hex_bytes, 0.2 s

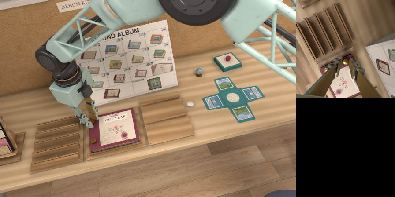R -311 722 527, 0 100 1, 37 -1 93, 31. Base. Camera 778, -8 76 65, 99 11 0

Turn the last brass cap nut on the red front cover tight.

7F28048007FA801426D33800800800
